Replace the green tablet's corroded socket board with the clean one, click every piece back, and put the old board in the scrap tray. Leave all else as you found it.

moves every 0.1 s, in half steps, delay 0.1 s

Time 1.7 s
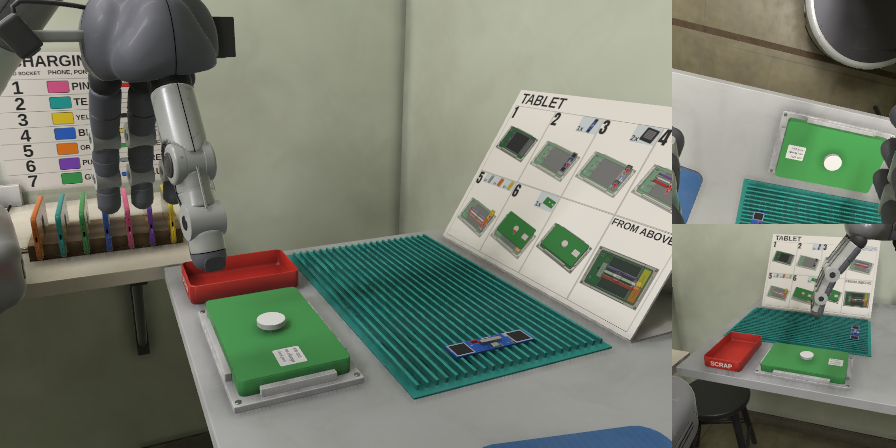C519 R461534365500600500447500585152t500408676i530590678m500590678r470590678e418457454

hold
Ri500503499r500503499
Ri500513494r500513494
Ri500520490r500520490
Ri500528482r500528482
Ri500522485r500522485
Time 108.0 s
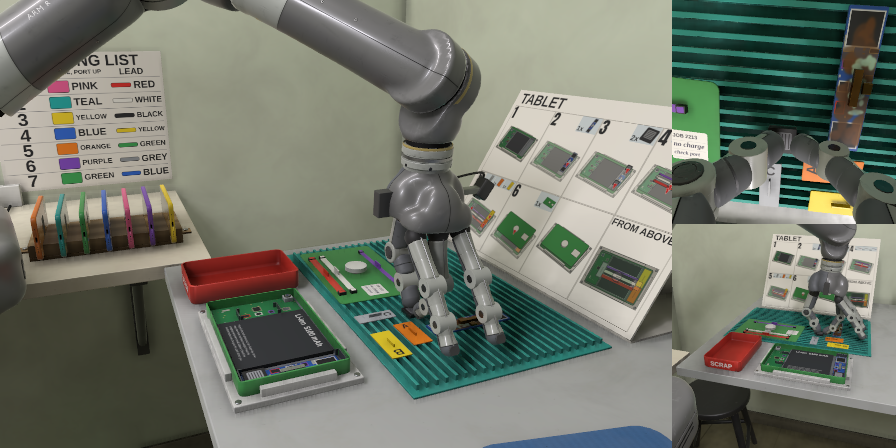C519 R522580420498600506539507408004t500488675i530621659m500515678r470621660e439475451

R500500500
hold
R500498500
hold
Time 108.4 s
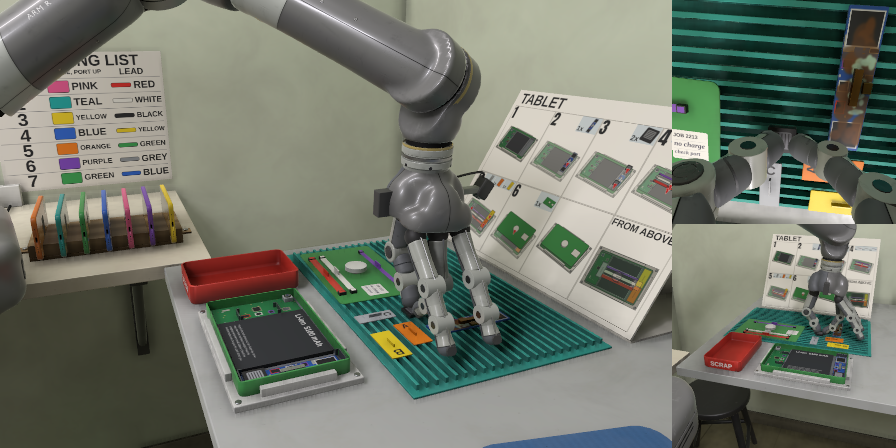C519 R522580420498600506539507408002t500488675i530616664m500514678r470617663e439475451

R500494500i500499501r500499501
R498484498500508500500
R494474494500518500500
R480468480500536500500
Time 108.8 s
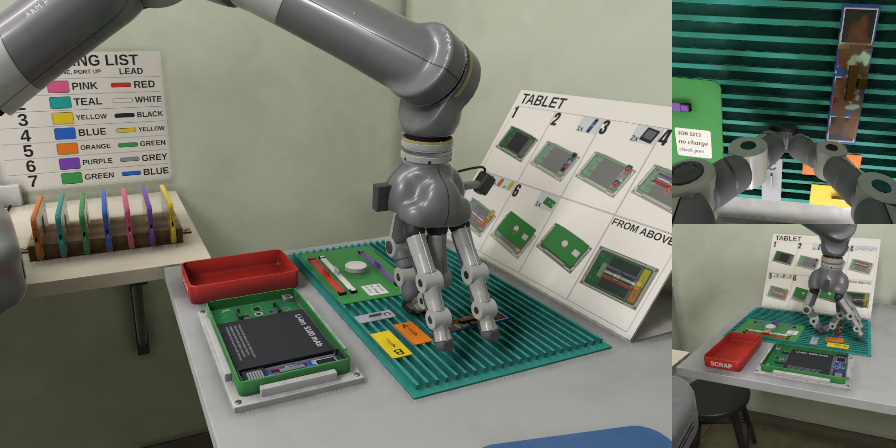C519 R522577420498600506535507406002t500488675i530616664m500513678r470616664e438474451

R466468464500556500500
R455474449502570500500e476482516
R447482441502578500500
R443490437500582502500
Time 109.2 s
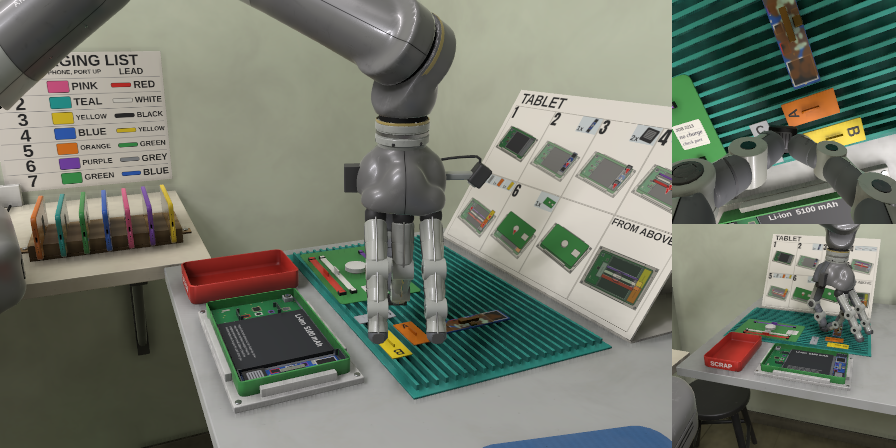C519 R514571411502600507490507401002t500488675i530615665m500513678r470616664e433470453

R441494437500582502500
R447500443500576502500
R451504447500570502500
R457508454498562502500
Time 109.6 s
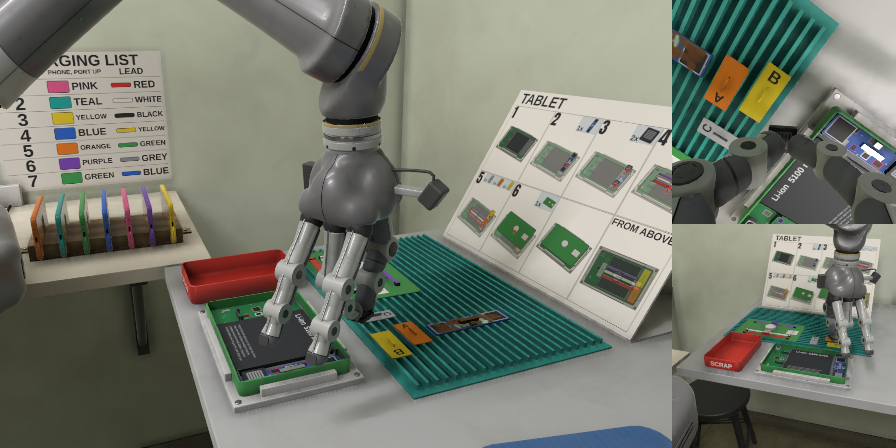C519 R501570398505600506435508424002t500488675i530615665m500513678r470616664e430469457

R464510460498552500500
R472512470500542500500e510522518
R478514478500534502500e512524514
R488516488498522502500
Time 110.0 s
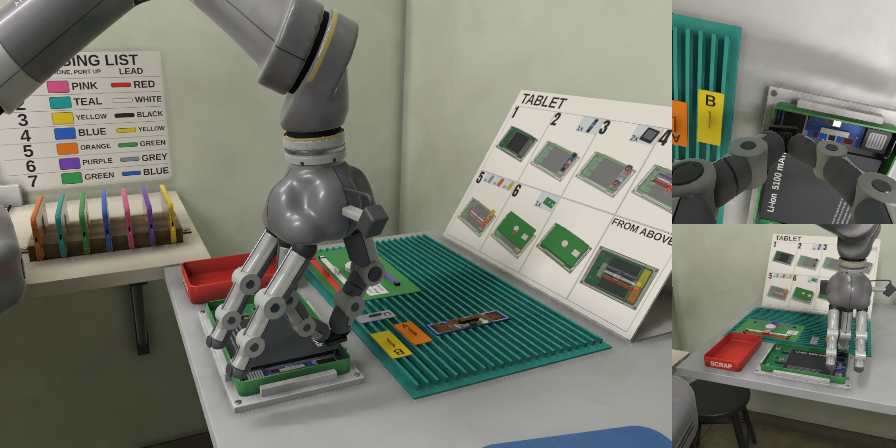C519 R494573389507600504411508454002t500488675i530615665m500513678r470616664e431472460

R494514494498512500500
R498510498
hold
R500500500500500500500
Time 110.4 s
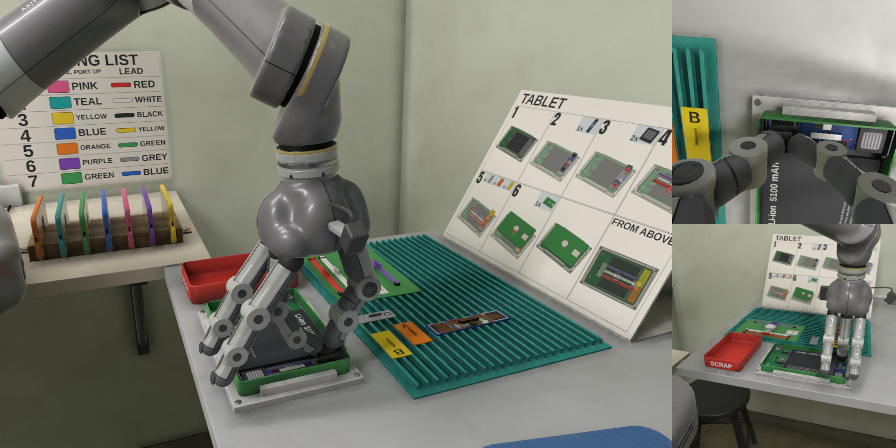C519 R493575388507600502408507462002t500488675i530615665m500513678r470616664e432475462

hold
R500500500
R502508502502500498500
R502516502
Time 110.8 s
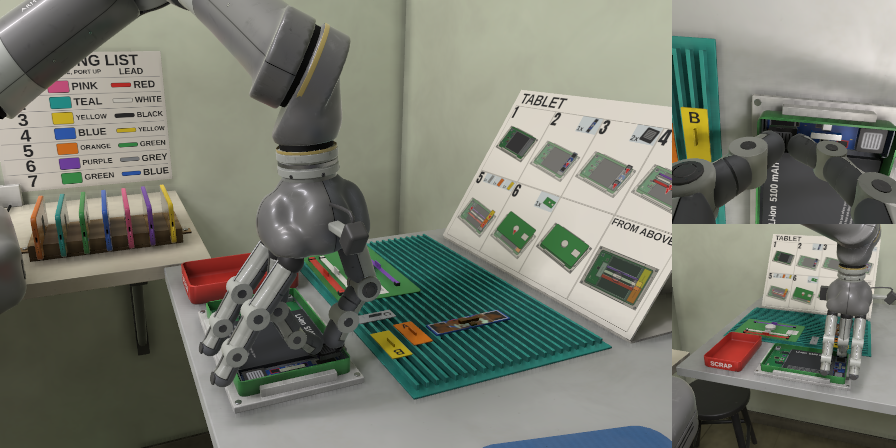C519 R493575388507600503408508462002t500488675i530615665m500513678r470616664e432475462

R502516500
R502510500
R500506500500500498500
hold
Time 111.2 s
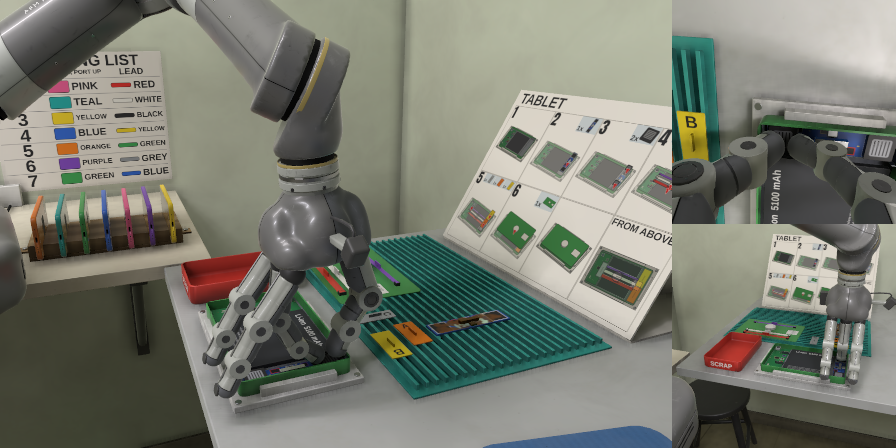C519 R493578388508600503408509462002t500488675i530615665m500513678r470616664e433476462

hold
hold
R500500500i500501499r500501499
R500498500t500498500i500504496m500501500r500504497
R500496500t500495500i500508493m500502500r500508494
